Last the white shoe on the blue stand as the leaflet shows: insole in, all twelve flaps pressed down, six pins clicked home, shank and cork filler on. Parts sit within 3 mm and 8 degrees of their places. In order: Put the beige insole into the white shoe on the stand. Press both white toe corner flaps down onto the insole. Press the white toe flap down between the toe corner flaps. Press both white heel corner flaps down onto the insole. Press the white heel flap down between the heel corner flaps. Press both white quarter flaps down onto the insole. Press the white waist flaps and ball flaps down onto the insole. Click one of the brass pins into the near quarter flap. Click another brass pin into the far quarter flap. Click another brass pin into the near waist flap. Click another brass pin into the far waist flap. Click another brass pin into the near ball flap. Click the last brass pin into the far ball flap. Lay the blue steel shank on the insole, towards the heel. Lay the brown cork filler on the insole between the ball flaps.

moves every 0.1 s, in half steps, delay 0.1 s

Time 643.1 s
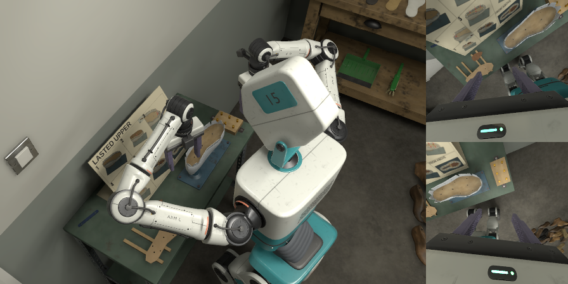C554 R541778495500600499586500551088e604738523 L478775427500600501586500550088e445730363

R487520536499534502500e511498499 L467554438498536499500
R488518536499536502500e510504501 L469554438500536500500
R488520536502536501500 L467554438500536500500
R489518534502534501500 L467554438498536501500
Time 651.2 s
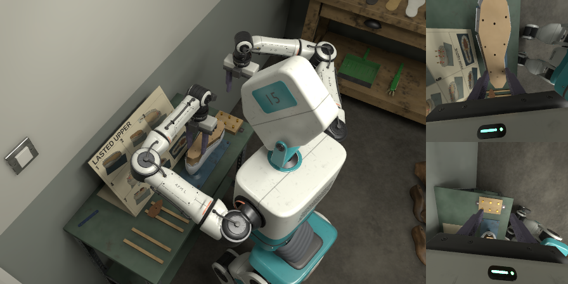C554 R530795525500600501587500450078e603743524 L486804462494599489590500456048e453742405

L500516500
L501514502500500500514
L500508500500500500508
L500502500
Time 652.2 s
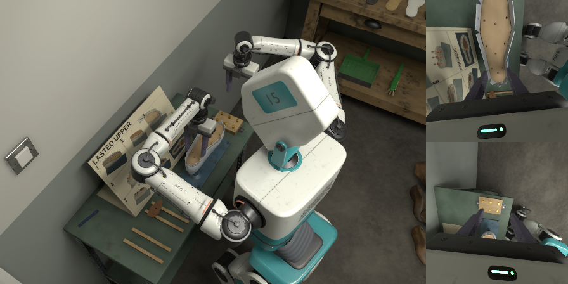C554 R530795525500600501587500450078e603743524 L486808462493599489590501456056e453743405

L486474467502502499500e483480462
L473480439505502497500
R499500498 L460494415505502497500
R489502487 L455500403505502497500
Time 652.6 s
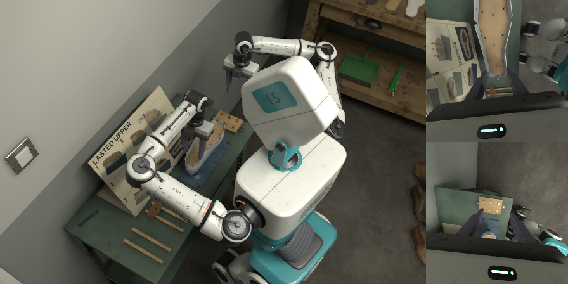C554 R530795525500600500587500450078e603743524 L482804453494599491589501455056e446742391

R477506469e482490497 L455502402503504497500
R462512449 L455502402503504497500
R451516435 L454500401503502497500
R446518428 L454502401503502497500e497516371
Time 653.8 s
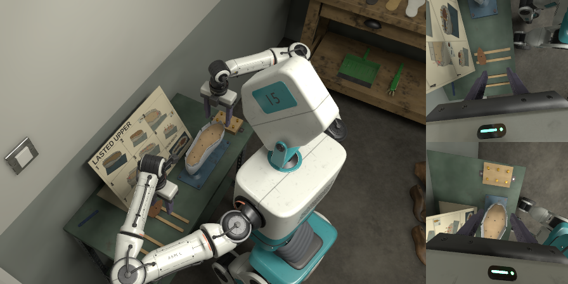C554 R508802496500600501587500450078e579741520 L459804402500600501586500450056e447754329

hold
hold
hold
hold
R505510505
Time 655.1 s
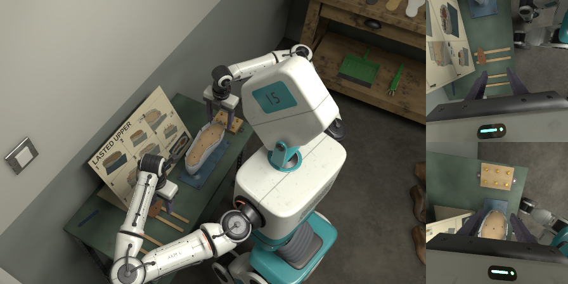C554 R510811499499600500586501450078e582744522 L459804402500600501586500450056e446753329

R500500500498500499460
R500500500498500499460
R502500501500500500460
hold
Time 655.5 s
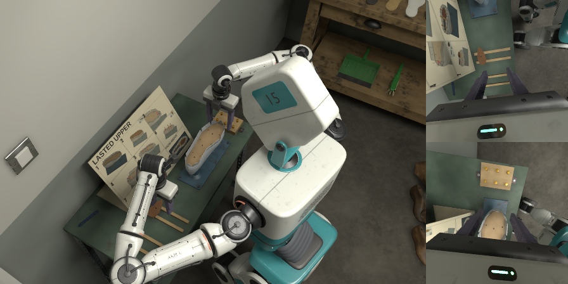C554 R510811499499600499586500450078e582744522 L459804402500600501586500450056e446753329

R500500500500500500460
R499502502500500500474
hold
hold
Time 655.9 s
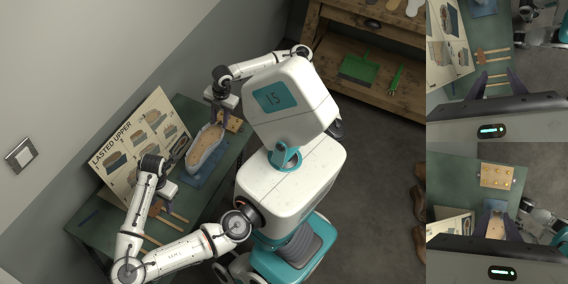C554 R510811499499600499586500450030e582744522 L459804402500600501586500450056e446753329

R500502500
R500508500
R500514500
R500514500
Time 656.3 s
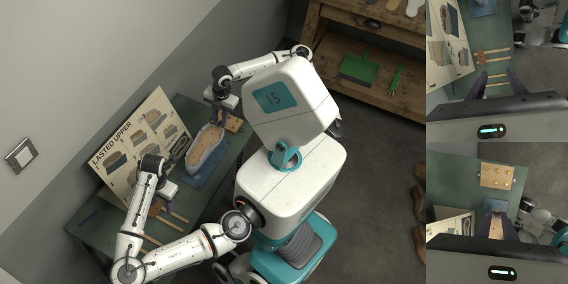C554 R510812499499600499586501450027e582745522 L459804402500600501586500450056e446753329

R505508505
R516498527
R530492545
R537492526
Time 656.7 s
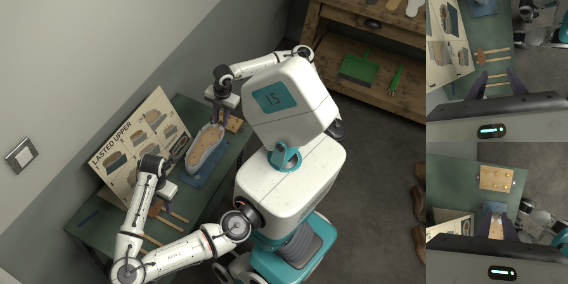C554 R513812504499600499586500450028e587746524 L459804402500600501586500450056e446753329

R535494493
R514498477
R493500473
R484502473
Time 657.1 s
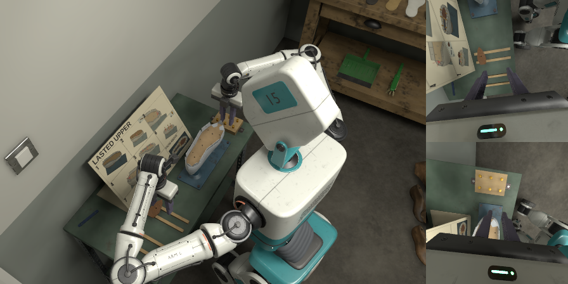C554 R517811501499600500586501450028e589745524 L459804402500600501586500450056e446753329

R483504471
R489508480
R496512493
hold
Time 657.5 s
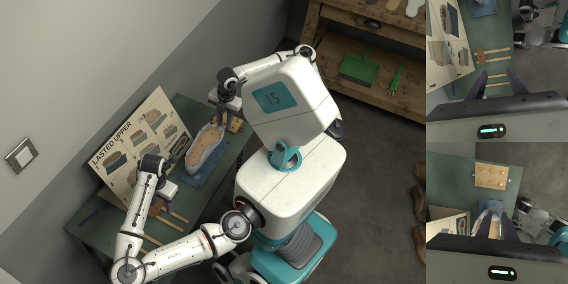C554 R515812497499600500586500450028e586746523 L459804402500600501586500450056e446753329

hold
hold
R500486500500500500540
R495466495500500500540
R477464469500500500540e469472486
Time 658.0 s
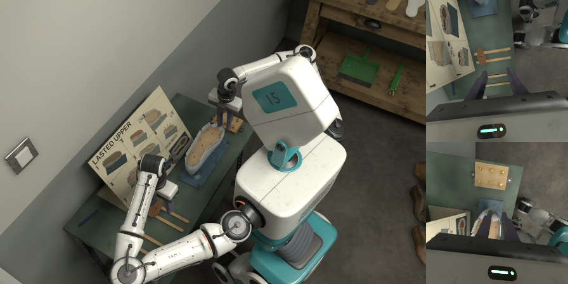C554 R515811497499600500586501450028e586745523 L459804402500600501586500450056e446753329

R456478441501500498540
R444492428501500498540
R442498423500500500525
R442502423
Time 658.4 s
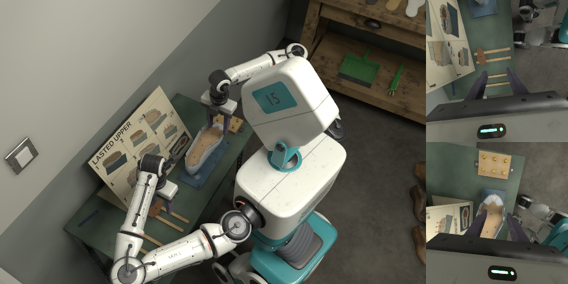C554 R505806484500600500586500450072e570740517 L459804402500600501586500450056e446754330

R440502422
R440502422
R442500423
R445500426
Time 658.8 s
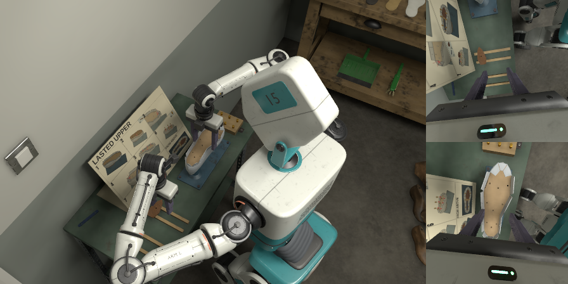C554 R494806469500600500586500450071e557740509 L459804402500600501586500450056e446754330

R448502431
R462502449
R475504469
R489516487e490500489
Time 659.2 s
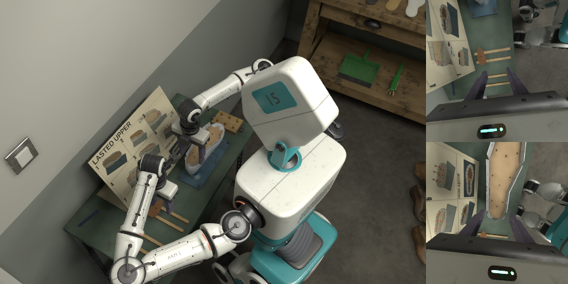C554 R483807454501600500586500450071e544740497 L459804402500600501586500450056e446754330

R497528497
R500520500
hold
hold
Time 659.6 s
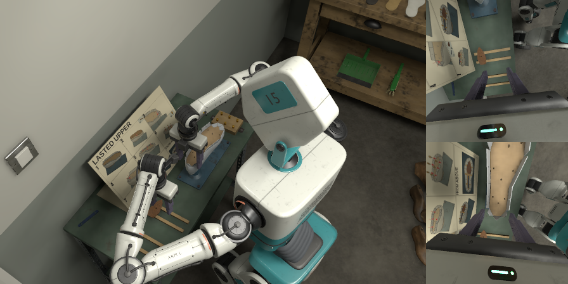C554 R481811452500600500586500450071e543741496 L459804402500600501586500450056e446753329

R500500500499500502460
R500500500500500500460
R500500500500500500460
hold
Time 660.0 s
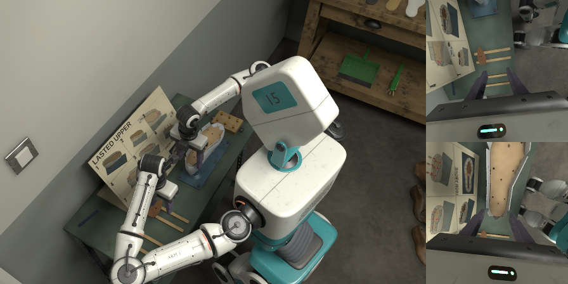C554 R482811452500600500586500450064e543741496 L459804402500600501586500450056e446753329

R498502499500500500474
hold
hold
R500508500
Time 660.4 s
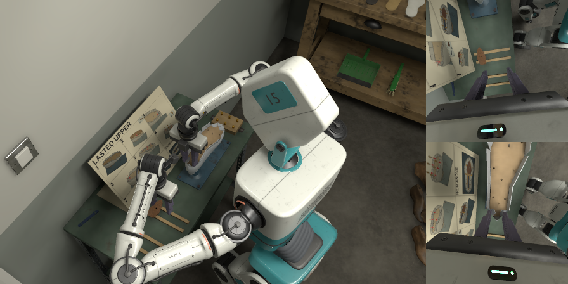C554 R481811452500600500586500450032e543741496 L459804402500600501586500450056e446753329

R502514501
R500514500
R497508495
R486496476
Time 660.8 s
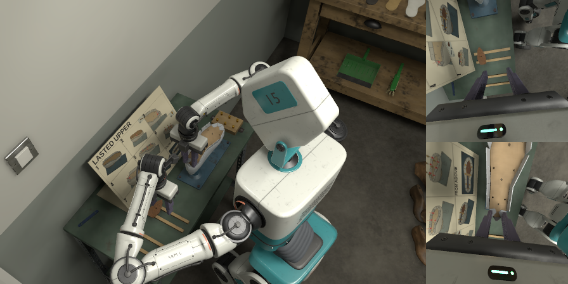C554 R481812452500600500586500450028e543742496 L459804402500600501586500450056e446753329

R477490453
R497490458
R521496475
R527498501
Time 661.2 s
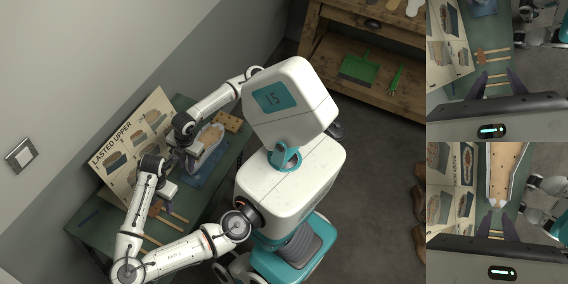C554 R479811445500600500587500450028e539741491 L458804402500600501586500450056e446753329

R520500518
R518502527
R517504529
R511508520
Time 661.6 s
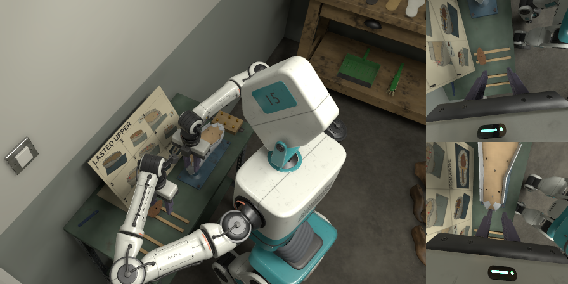C554 R484811448499600500586501450028e543741497 L459804402500600501586500450056e446753329

R504512507
hold
R500504500
hold
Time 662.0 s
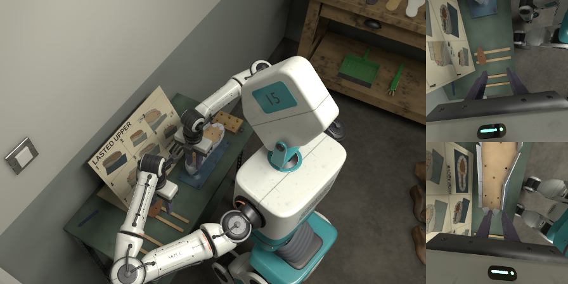C554 R485812450499600500586501450028e544741498 L459804402500600501586500450056e446753329

hold
R500488500500500500540
R500474500500500500540
R502468509500500500540
R503472519500500500540
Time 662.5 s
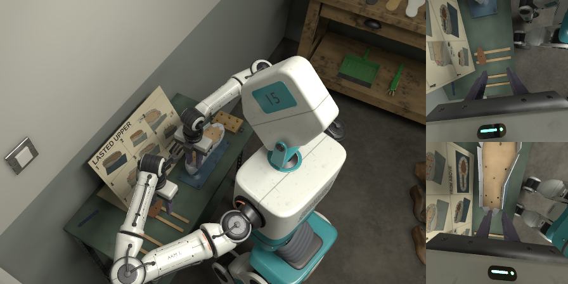C554 R486809450499600500586501450028e545739498 L459804402500600501586500450056e446753329

R505484530498500499540
R505496536498500499522
R506502541500500500500
R506504541
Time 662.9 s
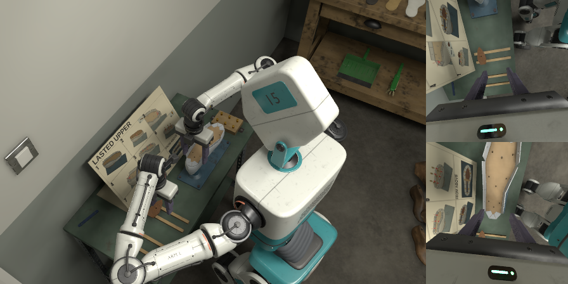C554 R486806456499600499586500450080e548739501 L459804402500600501586500450056e446753329

R507504537
R505506530
R502518517
R501528504
